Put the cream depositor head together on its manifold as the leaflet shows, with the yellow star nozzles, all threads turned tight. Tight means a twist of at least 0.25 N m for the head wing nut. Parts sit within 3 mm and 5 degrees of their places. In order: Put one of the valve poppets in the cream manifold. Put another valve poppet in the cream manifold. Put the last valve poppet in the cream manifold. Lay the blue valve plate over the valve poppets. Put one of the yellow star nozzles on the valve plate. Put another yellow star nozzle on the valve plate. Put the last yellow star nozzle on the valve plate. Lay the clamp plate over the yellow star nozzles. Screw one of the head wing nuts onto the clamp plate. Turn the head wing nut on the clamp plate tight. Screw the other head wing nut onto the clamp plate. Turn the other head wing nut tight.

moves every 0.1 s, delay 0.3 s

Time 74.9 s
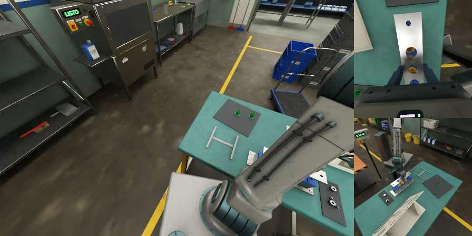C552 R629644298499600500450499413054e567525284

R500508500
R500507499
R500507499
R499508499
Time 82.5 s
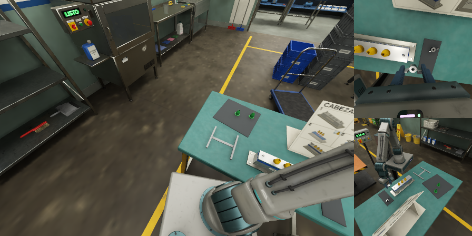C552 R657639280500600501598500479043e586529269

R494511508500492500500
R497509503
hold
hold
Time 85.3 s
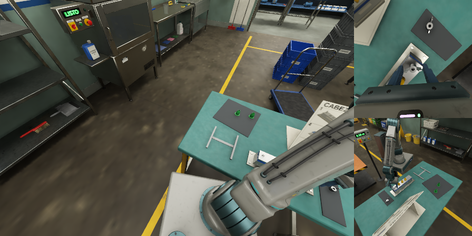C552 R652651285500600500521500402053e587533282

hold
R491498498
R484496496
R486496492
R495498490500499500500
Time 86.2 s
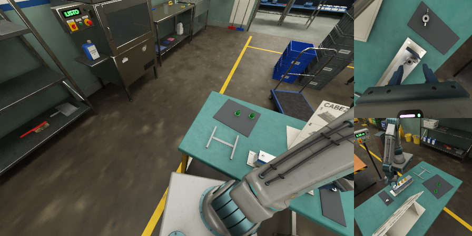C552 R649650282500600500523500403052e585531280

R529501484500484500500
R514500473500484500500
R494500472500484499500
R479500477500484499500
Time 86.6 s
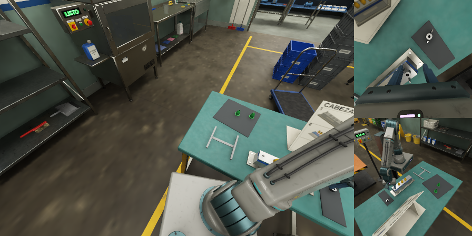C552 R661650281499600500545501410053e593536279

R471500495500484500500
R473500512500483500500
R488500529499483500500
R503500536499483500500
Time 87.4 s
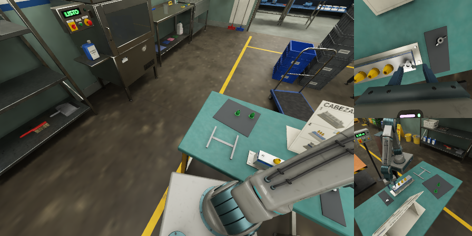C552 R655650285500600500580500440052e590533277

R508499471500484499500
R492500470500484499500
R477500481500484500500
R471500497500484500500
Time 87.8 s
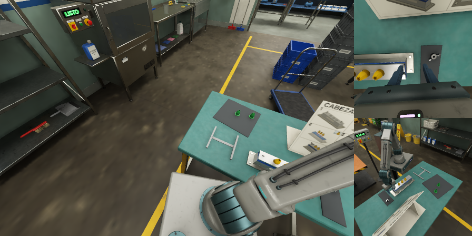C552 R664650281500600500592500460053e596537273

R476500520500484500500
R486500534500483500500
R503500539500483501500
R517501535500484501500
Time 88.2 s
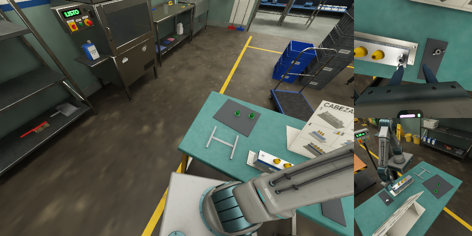C552 R655650279501600500598499481051e591532270

R527501517500484500500
R528500497500484500500
R520499478501484499500
R508500469501484499500
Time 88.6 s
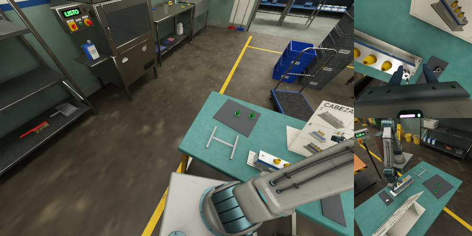C552 R659651291499600500600501502053e593534274

R489500472500484500500
R475500485500484500500
R469500507500484500500
R471500523500483500500
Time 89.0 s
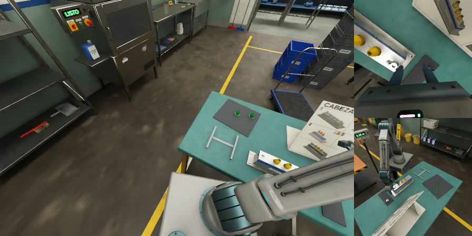C552 R663651282500600500596500528051e597536268

R484500535499483500500
R499500538500484500500
R516500527500484500500
R527501510500484501500
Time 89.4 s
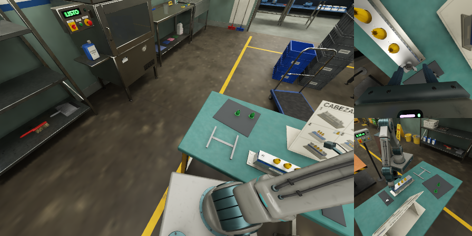C552 R653651289500600500587500549052e592533269

R528500491500484500500
R520500477500484500500
R502500470500484499500
R484501474500485500500
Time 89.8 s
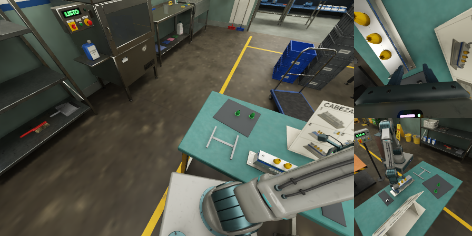C552 R661651294499600500573501568052e597537270

R471500491500490500500
R468500506
R477501504
R489502493
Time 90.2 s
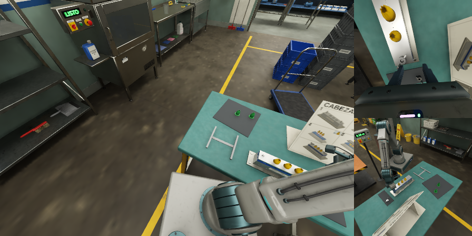C552 R658651286500600500559500581051e595534264

R499501489
hold
hold
hold
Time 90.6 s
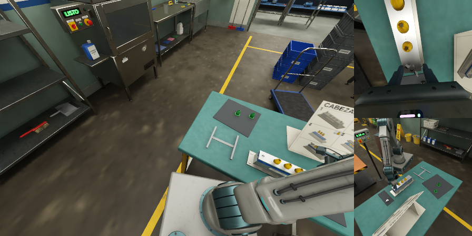C552 R652652285500600500558500581052e592532264

R499500501
R499500502500500500472
hold
hold
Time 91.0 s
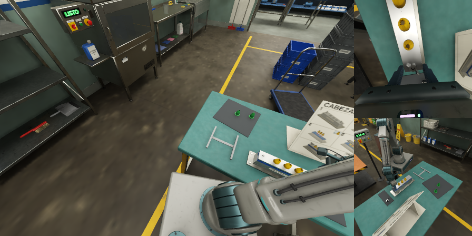C552 R652651285500600500558500581052e592532264

hold
hold
hold
R500499501500502500500
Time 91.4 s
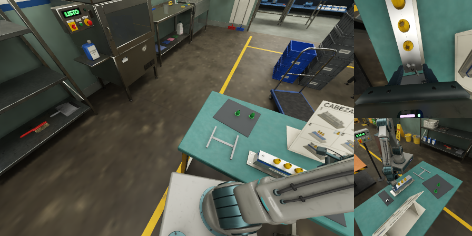C552 R652651286500600500558500581045e592532264

R500499501500516500500
R500500501500532500500
R499500501500540500500
R499500501500541500500
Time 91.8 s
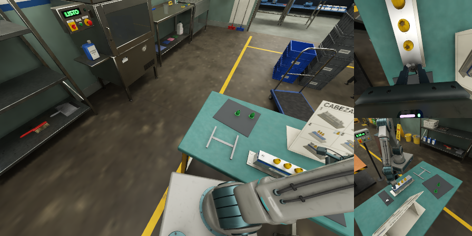C552 R652651285500600500565500576025e591532265

R499500501500535500500
R499500502500527500500
R500500502500516500500
R500500501
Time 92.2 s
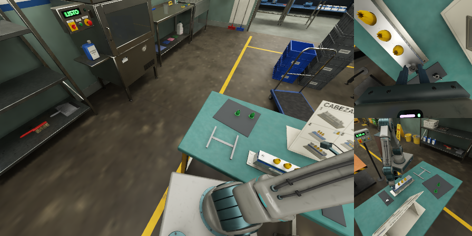C552 R652651285500600500594500534026e590532269

hold
hold
R500500501501502500517
hold
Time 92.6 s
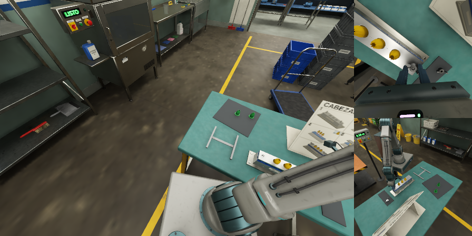C552 R652651285500600500598500522027e590532270

hold
hold
hold
hold
R500489499
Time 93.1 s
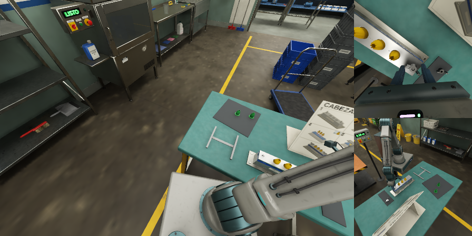C552 R652651286500600500598500520044e590532269

R502478499500500500503
R512472496500502500500
R524476493500504500505
R537489489500506500500
R544503487500508500505
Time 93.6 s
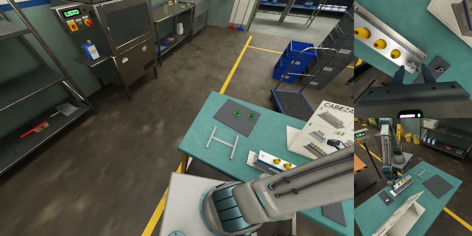C552 R653646285500600500598500520047e588530268

R545514487500509500500
R543521488500509500503
R536526489500508500500
R528528492500507499500
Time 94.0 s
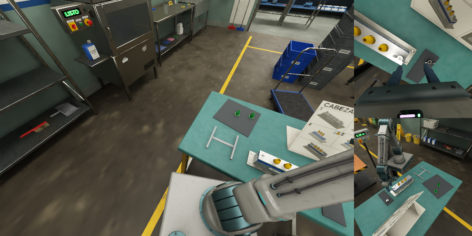C552 R668643281500600501599500510057e598536268

R517526495
R508520498
R503511499
hold
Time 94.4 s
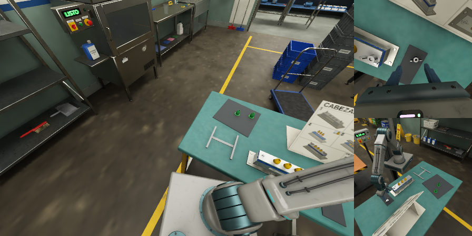C552 R681653277499600501600501499060e609547268

hold
hold
hold
R499507501
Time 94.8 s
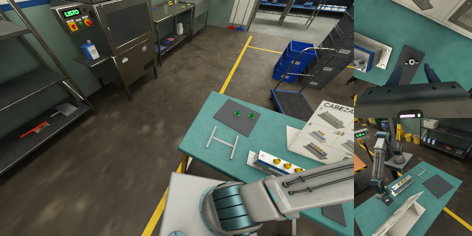C552 R682657276500600501600500499060e611548268

R498515501
R497522502
R498523501
R499519500
R500514500
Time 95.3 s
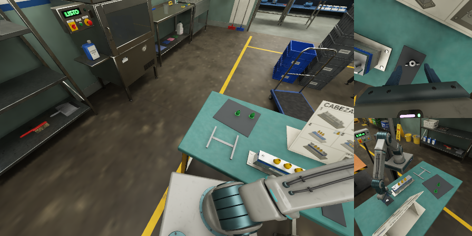C552 R682662276500600501600500499060e612550269

R500507500
hold
hold
R500500500500500500472
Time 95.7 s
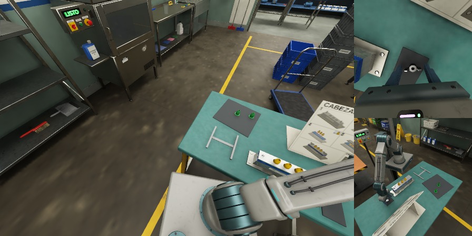C552 R682668277500600501600500499060e615553269

hold
hold
hold
hold
hold
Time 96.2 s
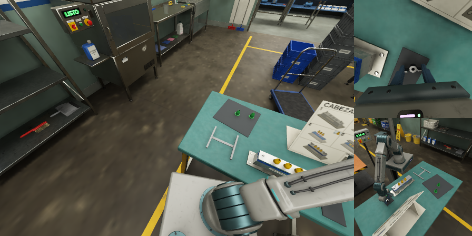C552 R682669277500600501600500499043e615553269

R500488500
R500474500
R500459500
R498452500
R495447502
R488449505
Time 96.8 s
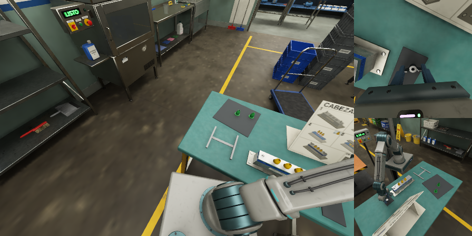C552 R682662277500600501600500499043e611549268

R474462512
R460478519
R452491523
R450497524500500501500
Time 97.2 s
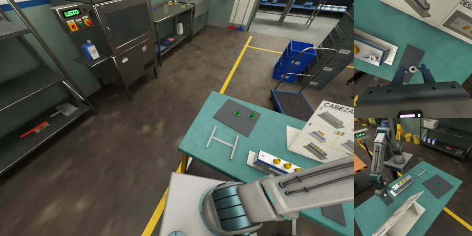C552 R679641278501600501600499499043e600539268

R450500524
R450500524
R449500523
R449500523
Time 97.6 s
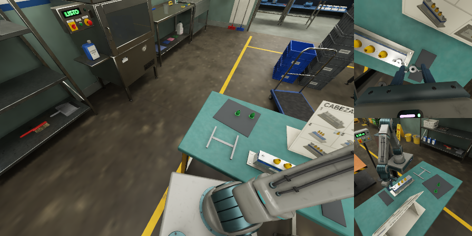C552 R659638287500600500600500499043e586530271

R450500523
R450500524
R450500524
R450500524
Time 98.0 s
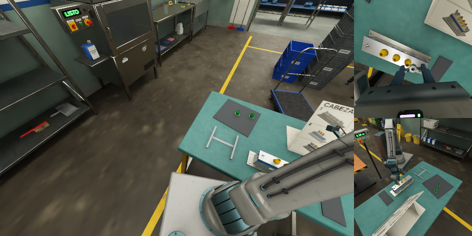C552 R639638297500600500600500499043e573524271

R453500522
R457501520
R470506514
R483511508
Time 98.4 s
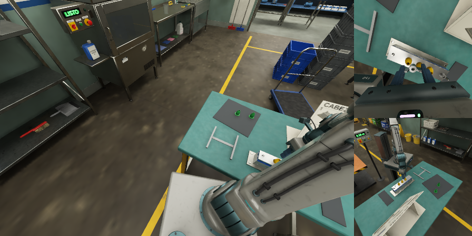C552 R621638306500600500600500499043e565521271

R494510503
R498504501
hold
hold
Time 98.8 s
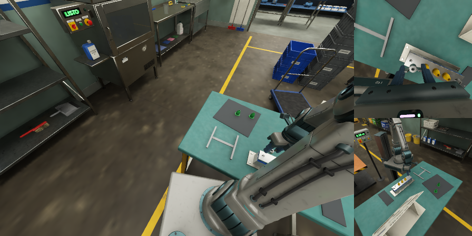C552 R608641312500600500600500499043e560520272

R498508499
R497516497
R497518497499499500500
R499513498
